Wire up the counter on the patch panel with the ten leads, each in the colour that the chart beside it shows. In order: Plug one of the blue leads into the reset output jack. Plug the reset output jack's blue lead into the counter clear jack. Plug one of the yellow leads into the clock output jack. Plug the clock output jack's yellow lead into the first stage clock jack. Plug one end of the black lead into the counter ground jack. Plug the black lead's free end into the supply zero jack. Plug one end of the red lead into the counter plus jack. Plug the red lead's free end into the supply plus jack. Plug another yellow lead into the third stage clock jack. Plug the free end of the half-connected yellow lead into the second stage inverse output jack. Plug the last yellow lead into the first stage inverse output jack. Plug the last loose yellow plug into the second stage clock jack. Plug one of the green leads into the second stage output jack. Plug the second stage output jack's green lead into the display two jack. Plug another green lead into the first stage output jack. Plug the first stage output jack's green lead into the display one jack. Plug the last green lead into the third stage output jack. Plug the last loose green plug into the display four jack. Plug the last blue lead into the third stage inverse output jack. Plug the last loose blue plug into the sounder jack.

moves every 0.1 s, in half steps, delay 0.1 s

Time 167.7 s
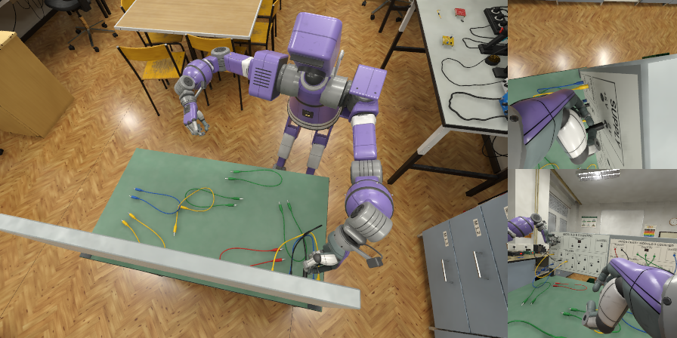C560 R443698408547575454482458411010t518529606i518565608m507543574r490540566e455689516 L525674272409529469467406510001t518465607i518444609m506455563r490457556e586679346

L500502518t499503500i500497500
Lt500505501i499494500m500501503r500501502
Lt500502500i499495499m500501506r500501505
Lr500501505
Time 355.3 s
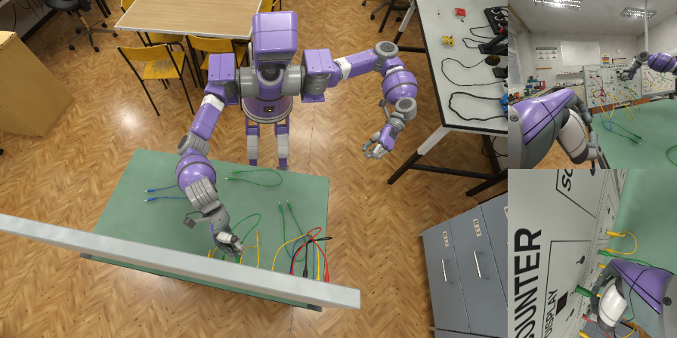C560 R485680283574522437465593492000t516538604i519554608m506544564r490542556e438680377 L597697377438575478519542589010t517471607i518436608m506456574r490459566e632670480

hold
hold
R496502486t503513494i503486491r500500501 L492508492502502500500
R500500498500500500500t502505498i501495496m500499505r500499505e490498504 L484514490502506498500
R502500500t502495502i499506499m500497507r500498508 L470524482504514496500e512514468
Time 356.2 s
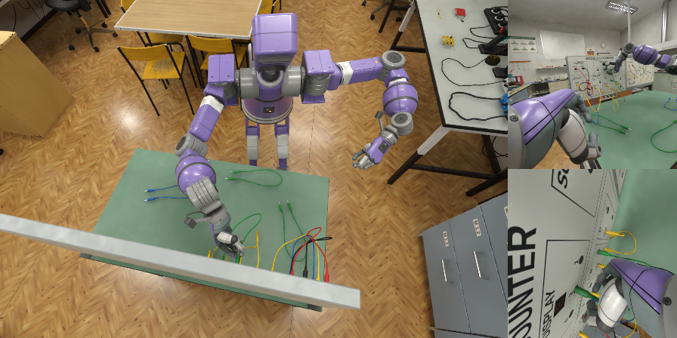C560 R485680283574522437465593492009t518530608i518564608m506543570r490541565e436681377 L587706371439579496539534586010t517471607i518436608m506456574r490459566e635671468

R486496532m500500504 L428558461518550488500
R476492554t500501499 L426558459518548488500
R469488574500498500500i500499500 L428556461516542490500
R455492594498490502500 L442546470510530492500
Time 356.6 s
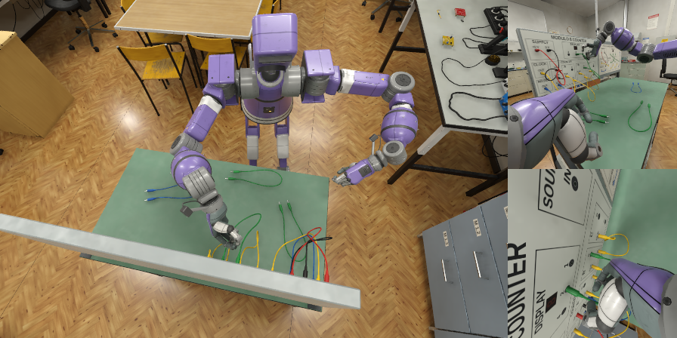C560 R481678291574522437465593492010t518529606i518565608m506543574r490540566e430683380 L572718363450582527569519570010t517471607i518436608m506456574r490459566e636674438

R445498606494482502500e408528569 L458532480506518494500
R435508608486466504500 L478516490
R433516600478450506500
R437522586470442508500 L502500500500500500500
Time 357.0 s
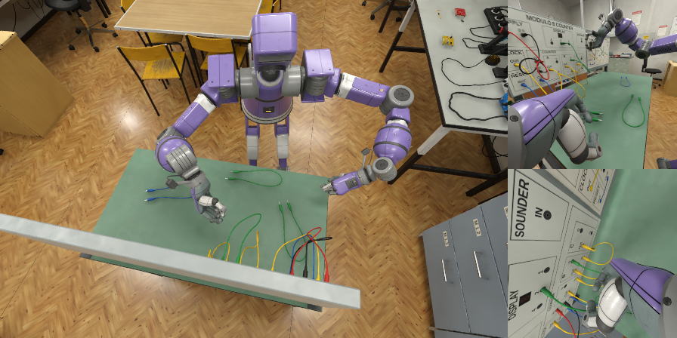C560 R469679313583520449465591479009t518530606i518565608m506543574r490540566e412689393 L565724360456582536577514562010t517471607i518436608m506456574r490459566e631676423

R445522572462442508500
R450520560458448508500 L500500500
R454518552456452510500
R458518548452456514500
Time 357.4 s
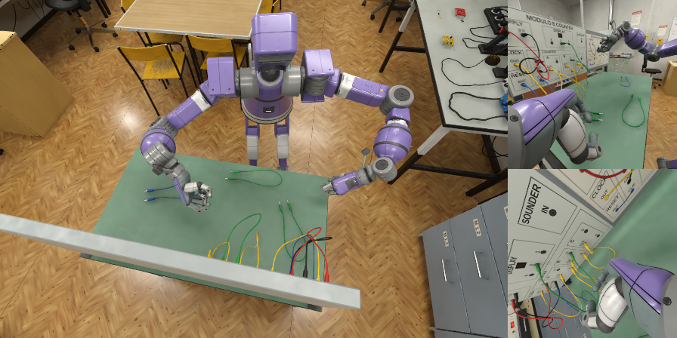C560 R458683329597516479475578443009t518530606i518565608m506543574r490540566e398695412 L565724360456582537577514562010t517471607i518436608m506456574r490459566e631676423

R460518546448460516500
R464516546446466518500
R464516546446470520500
R464516548444472524500
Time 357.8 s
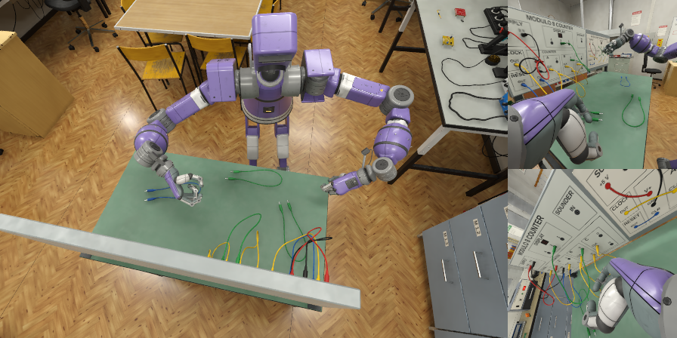C560 R450687340597523499488548413009t518530606i518565608m506543574r490540566e393698426 L565724360456582537577514562010t517471607i518436608m506456574r490459566e631676423

R464516548444474528500
R466514548446480530500e510544544
R466514550446482532500
R464516556448484536500
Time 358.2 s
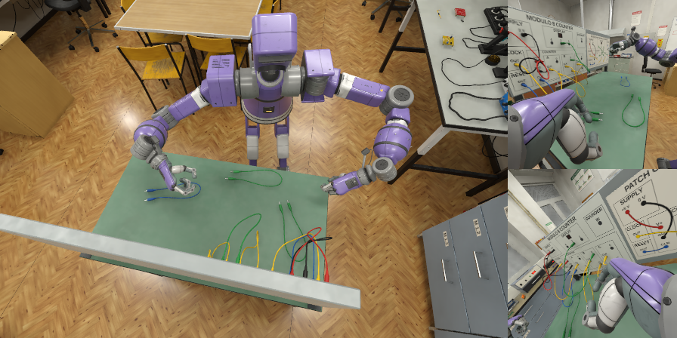C560 R441691350590543501498507400009t518530606i518565608m506543574r490540566e393705438 L565724360456582537577514562010t517471607i518436608m506456574r490459566e631676423

R462514560448486540500
R458516566450486542500
R458518568456488544500
R460518566464490540500
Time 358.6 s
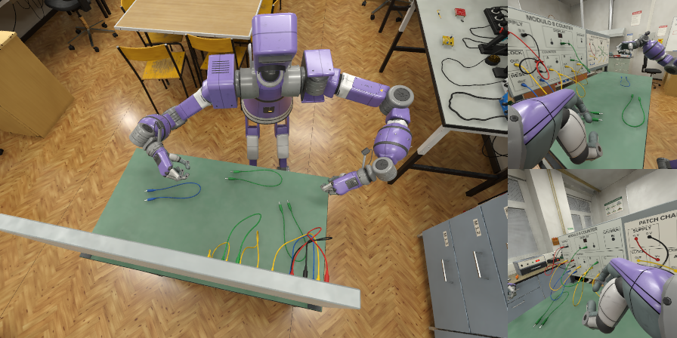C560 R432695363575565488511470405009t518530606i518565608m506543574r490540566e398716448 L565724360456582537577514562010t517471607i518436608m506456574r490459566e631676423

R466514556474492530500
R480508534486494516500
hold
R500502500
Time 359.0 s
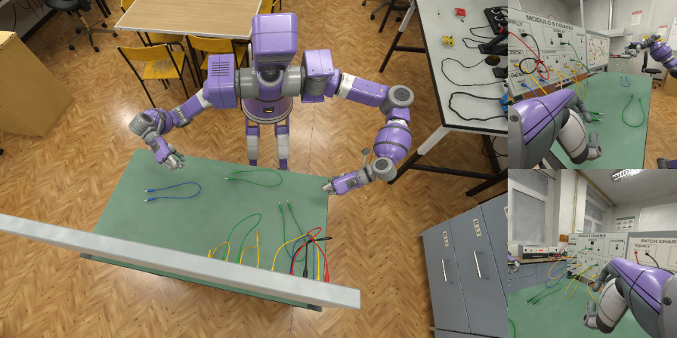C560 R425697372563575479521457412009t518530606i518565608m506543574r490540566e403722455 L565724360456582537577514562010t517471607i518436608m506456574r490459566e631676423

hold
R500500500500500500500 B500500499
B500503491
B499507477
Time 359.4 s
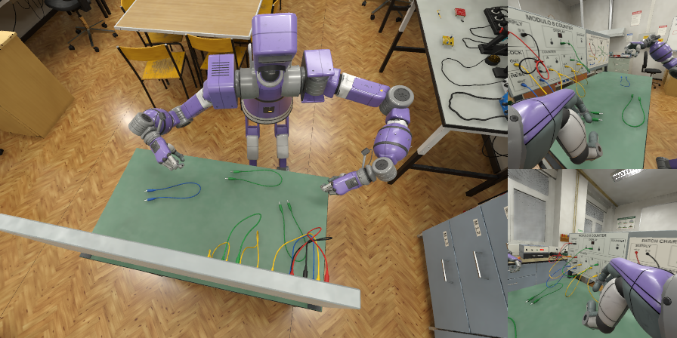C560 R425697372563575479521458412009t518530606i518565608m506543574r490540566e403722455 L564724360456582537577514562010t517471607i518436608m506456574r490459566e631676423

B499513461
B499518448
B500521438
B500523431
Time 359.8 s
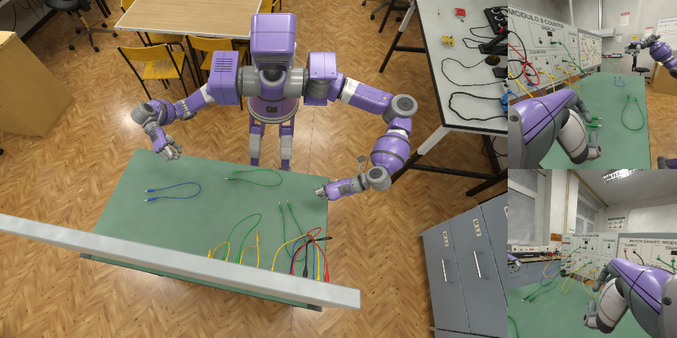C560 R420697384559575471510457410009t518530606i518565608m506543574r490540566e407722466 L556724354461582542585514552010t517471607i518436608m506456574r490459566e631676411

B499524430
B499523432
B500521438
B500517449
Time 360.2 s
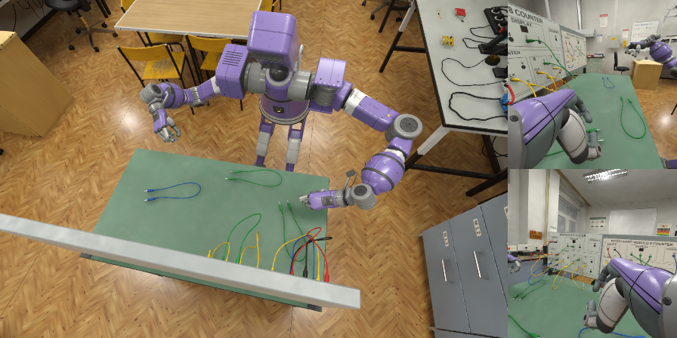C560 R415697404552575459491457410009t518530606i518565608m506543574r490540566e419722488 L542724347471582549593514533010t517471607i518436608m506456574r490459566e627676387

B499512463
B499507478
hold
hold
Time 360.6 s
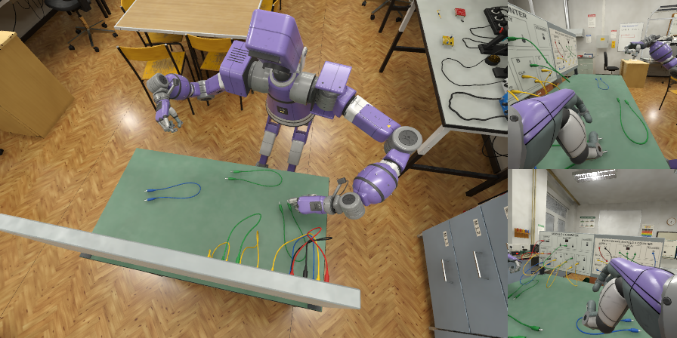C560 R414697414548575454482457411009t518530606i518565608m506543574r490540566e428722499 L535724345476582552596514523010t517471607i518436608m506456574r490459566e622676374

hold
hold
hold
L497512495
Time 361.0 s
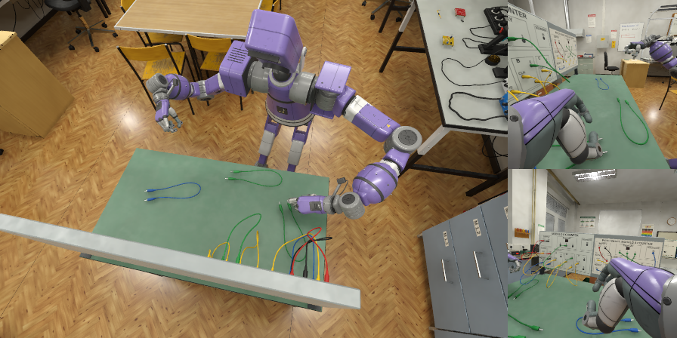C560 R414697414548575455483458411009t518530606i518565608m506543574r490540566e428722499 L535724345475582552596514524010t517471607i518436608m506456574r490459566e622676374

L495526489
L490544483
L488554479
L489562476
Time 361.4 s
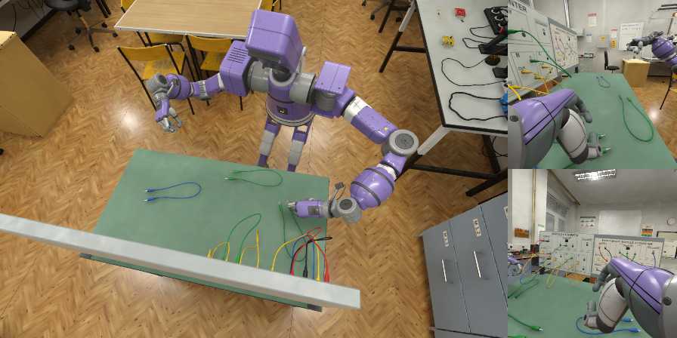C560 R414697414548575455483458411009t518530606i518565608m506543574r490540566e428722499 L534730342475582552596514524010t517471607i518436608m506456574r490459566e620678372

L489560476
L491552480
L493538486
L497520493
